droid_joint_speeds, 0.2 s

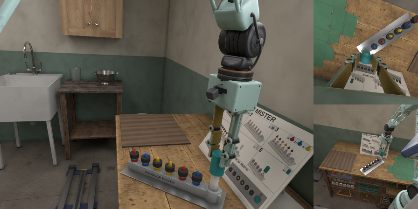R joints 12 28 117 0 35 -166, 663 -137 1033, 0 0 -100, 44 90 0, 44. Torso joints 148. Base. Camera 114 -346 1374, 71 62 -33, 67 -74 6

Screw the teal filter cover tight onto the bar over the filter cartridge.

[0.00, 0.10, 0.05, 0.00, -0.15, 0.00, 0.80, 0.000, 0.000, 0.000, 0.00]
